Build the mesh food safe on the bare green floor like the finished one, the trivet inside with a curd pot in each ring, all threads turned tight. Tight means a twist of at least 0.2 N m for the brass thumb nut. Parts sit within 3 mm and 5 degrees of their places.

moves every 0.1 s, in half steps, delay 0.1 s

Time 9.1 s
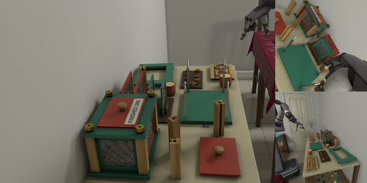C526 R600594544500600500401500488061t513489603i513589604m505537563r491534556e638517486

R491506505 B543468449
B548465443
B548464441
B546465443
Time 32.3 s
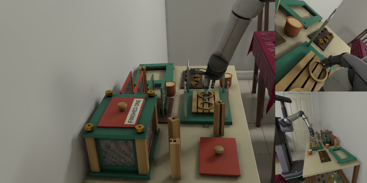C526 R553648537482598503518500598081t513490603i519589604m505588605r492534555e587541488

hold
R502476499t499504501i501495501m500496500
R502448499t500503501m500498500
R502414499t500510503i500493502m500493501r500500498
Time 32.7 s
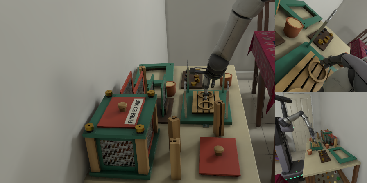C526 R553645537482598503518500598081t513492604i520585605m505587605r492534555e588538488

R498394501502498499500t500504500i500498500m500499500r500500501e554416531
R489384511500496497500t500505501i500498500m500498500r500499500
R474388528501492494500t500500499m500498499r500500501
R452406550499486493500t500502500m500497500
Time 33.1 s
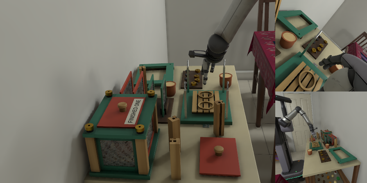C526 R552628539483599504517499599073t513498605i520582606m505584605r492533555e595527492

R433428564500482490500t500499499
R420454580500478487500
R414474584502476486500
R412488589502474486500e473560586
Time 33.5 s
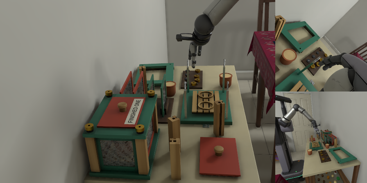C526 R541617550489599502506499600072t513497604i520582606m505582605r492534556e600523505

R412498589500474487500
R418520584499476488500
R428548576500478490500
R446580554501484494500
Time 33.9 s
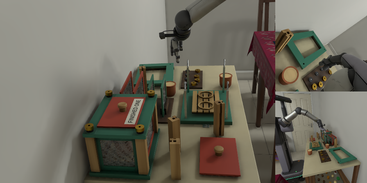C526 R526618565498600500491500600072t513497604i520582606m505582605r492534556e595535520

R466602534500490497500
R484610512
R494602502
R500580497501498502500
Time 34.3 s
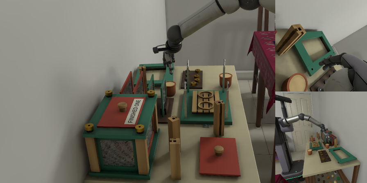C526 R521635572500600499485501599072t513497604i520582606m505582605r492534556e588554525

R502554496
R502528496
hold
hold
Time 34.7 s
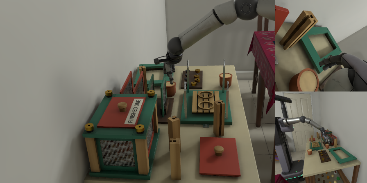C526 R521644572500600500485500599072t513497604i520582606m505582605r492534556e586563524

hold
R502516499
R500536500
R500550500
R502546499
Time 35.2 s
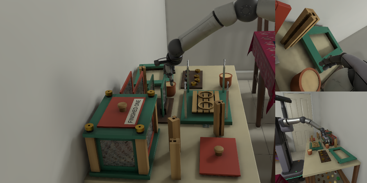C526 R521648572500600500485500599072t513497604i520582606m505582605r492534556e586567524

R502530499
hold
hold
Rt500506500i500497500m500496500
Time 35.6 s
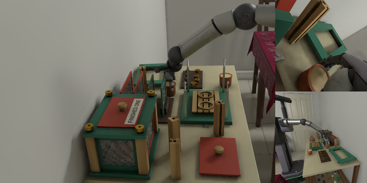C526 R521653572500600500484500599072t513497604i520582606m505582605r492534556e586571524

Rt500507500i500496500m500495500
Rt500506500i500496500m500495500
Rt499506500i500496500m501495500
Rt499506500i500496500m501495500
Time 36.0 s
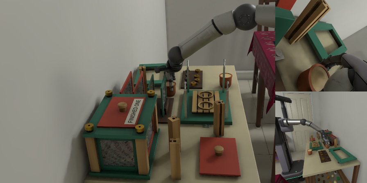C526 R521653572500600500484500599062t513503604i520578606m505577605r492534556e586571524

Rt500506500i500496500m500495500
Rt500505500i500496500m500495500
Rt500499500i500496500m500495500
Ri500496500m500501500
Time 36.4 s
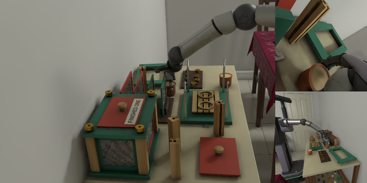C526 R521653572500600500484500599051t513508604i520572606m505572605r492534556e586571524

Ri500496500m500501500
Ri500499500
Rt500507500i500499499m500496499
Rt501513500i499496500m500493499r500500498
Rt501516499i499493500m500492499
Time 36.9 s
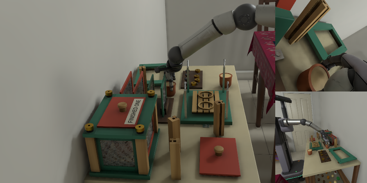C526 R521653572500600500484500599050t513508604i520571605m505571605r492534555e586571524

R502498496502500499500r500500497
Ri499491499m500491498
Rr500500498
R502498499r500500498
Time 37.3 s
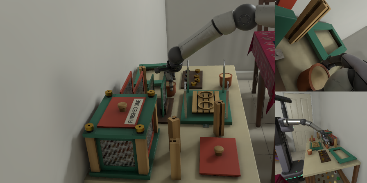C526 R521653572500600501484500599048t513509605i520570605m505570605r492534552e585571523

hold
Rt500515498i500493499m500493499r500500498
R502494499
R502474496r500501498
R504448495e506452511
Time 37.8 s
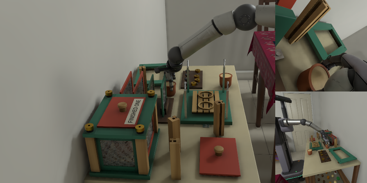C526 R521653572500600500485500599048t512509604i520570605m505570605r492534550e585571524

R509418483500496500500e511412501
R521404468500490500500t501515498i499493500r500501498e519384495
R539412442500482500500
R554436420500476500500
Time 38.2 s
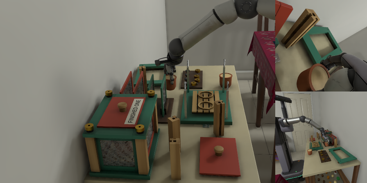C526 R522641569500600500481500598048t512509604i520570605m505570605r492535548e588552523

R567466403500470500500
R572488397500468500500
R575502394499466498500e511434403
R573508398499468498500e507456381
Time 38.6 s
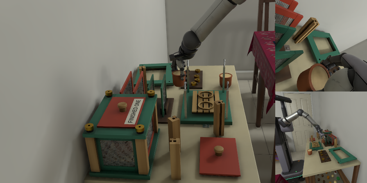C526 R533635553499600501464499593048t512509604i520570605m505570605r492536547e591536509

R566508411499472498500e502478375
R555506427500478497500e503492386
R548504438500482497500e511486436
R548506440499482498500e521470501
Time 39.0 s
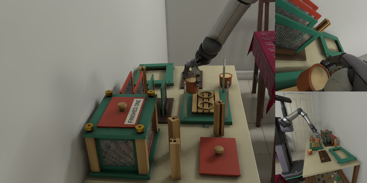C526 R542636539499600501450499587048t512509604i520570605m505570605r492536547e591533492

R548506435498480501500e529458554
R544506436498480501500e528464572
R529510450498484501500e516482563
R515512471500490500500e504498545
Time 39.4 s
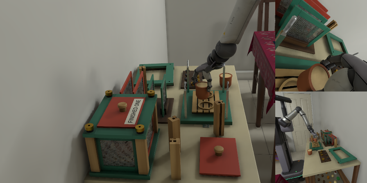C526 R550638529500600500441500580048t512509604i520570605m505570605r492536547e595527496

Re500504523
hold
hold
hold
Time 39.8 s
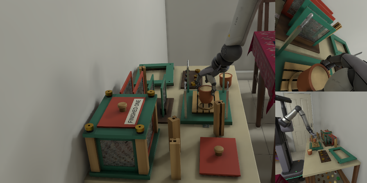C526 R552639525500600500437500578048t512509604i520570605m505570605r492536547e596527502

hold
hold
Rt502515498m500492499r500501500
R502500499
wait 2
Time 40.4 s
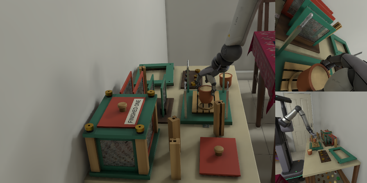C526 R552640525500600500437500578048t513509604i520570605m505570605r492537547e596527502

hold
R501508502
R501518502503500500500e489518521
R501524502e488522530
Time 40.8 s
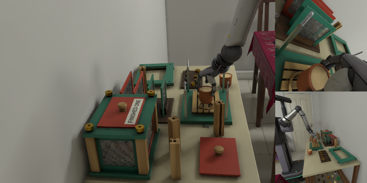C526 R552640525500600500437500578048t513509604i520570605m505570605r492537547e596527502

R500522500e490520530
R502518499e492518529
R502514499e495514526
Re497510520
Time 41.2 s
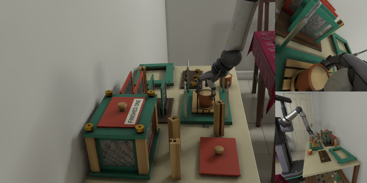C526 R552645526500600501437499578048t513509604i520570605m505570605r492537547e594531507

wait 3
R500502497t500507500i499496500m500496500
Rt500499500i500499500m500499500
Rt500498500i500501500m500501500
Rt500498500i500503500m500503500
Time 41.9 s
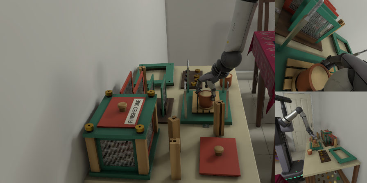C526 R552645526500600501437499578051t513507604i520570605m505571605r492537547e593532510

Rt500497500i500504500m500504500
Rt500494500i500506500m500506500r500499502
R502498499t500495500i500504500m500504500r500499504
Rr500499504
